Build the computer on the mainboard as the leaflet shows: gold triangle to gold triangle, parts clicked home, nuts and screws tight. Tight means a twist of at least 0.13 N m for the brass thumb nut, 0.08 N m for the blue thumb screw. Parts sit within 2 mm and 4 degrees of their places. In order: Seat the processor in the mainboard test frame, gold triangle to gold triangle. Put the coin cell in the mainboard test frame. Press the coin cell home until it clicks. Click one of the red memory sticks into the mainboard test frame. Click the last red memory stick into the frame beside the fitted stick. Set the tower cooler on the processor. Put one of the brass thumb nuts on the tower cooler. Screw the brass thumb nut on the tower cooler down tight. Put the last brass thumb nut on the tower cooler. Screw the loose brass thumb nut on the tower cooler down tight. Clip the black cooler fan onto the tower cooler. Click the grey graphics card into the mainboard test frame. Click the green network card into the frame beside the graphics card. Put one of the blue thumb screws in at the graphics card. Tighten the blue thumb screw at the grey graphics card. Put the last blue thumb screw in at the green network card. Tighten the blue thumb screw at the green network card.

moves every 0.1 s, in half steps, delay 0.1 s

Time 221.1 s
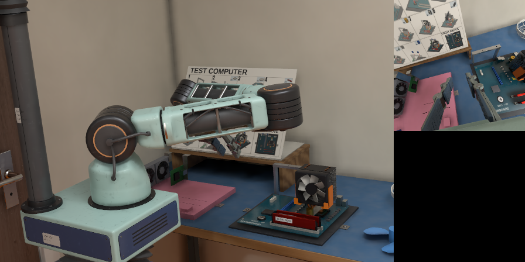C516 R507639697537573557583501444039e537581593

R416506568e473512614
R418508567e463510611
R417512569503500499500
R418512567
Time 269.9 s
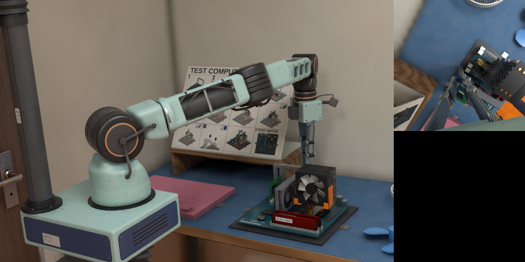C516 R570650697500600500506499400015e526575621

R502500501500606500500
R500500500500606500500
R500500500500608500500e500500500
R500500500500608500500
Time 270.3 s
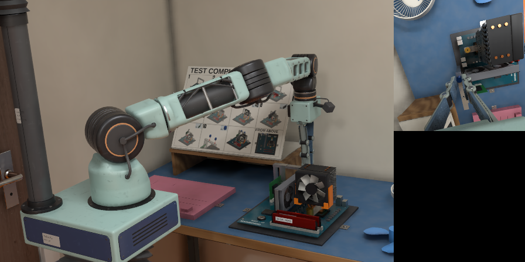C516 R570650697500600499432500426014e526574622

R500500500500608500500
R500500500500608500500
R500498500500602500500
R500498500500578500500
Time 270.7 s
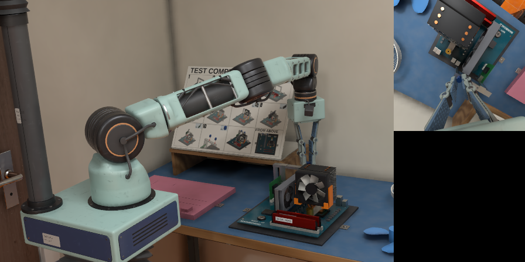C516 R570650697500600499400500497014e525573622

R500498500500546500510
R500500500500508500507
R500500500500472500500
R500502500500436500500
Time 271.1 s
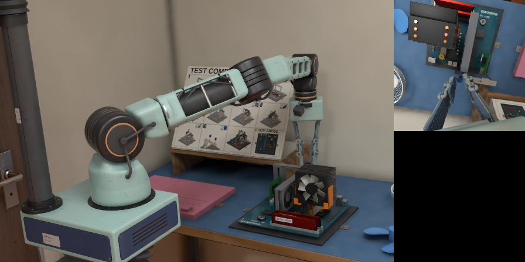C516 R570650697500600499400500507022e525573622

R500500500500408500500
R500500500500396500500
R500500500500392500500
R500500500500392500500
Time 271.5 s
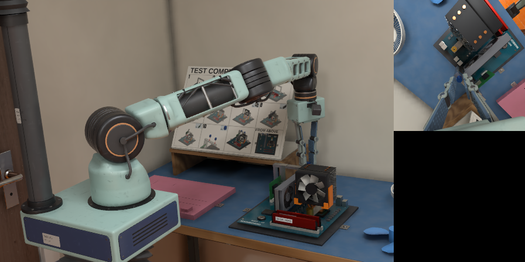C516 R570650697500600500422500437022e525574622

R500500500500394500500
R501500498500394500500
R501500498500394500500
R500500500500394500500
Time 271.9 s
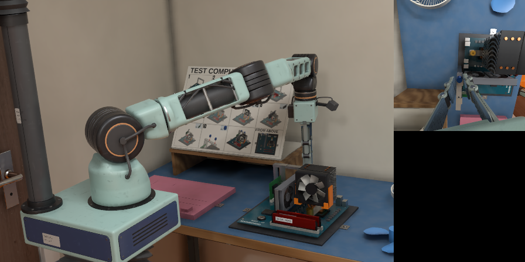C516 R570650697500600500492500400022e526575621

R499500502500394500500
R500500500500394500500
R500500500500392500500
R500500500500392500500e504512502
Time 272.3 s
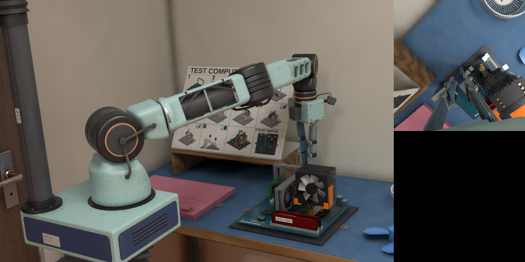C516 R570650697500600500566500425022e526576621

R500500500500392500500
R500500500500394500500
R500500500500392500500
R499500502500392500500
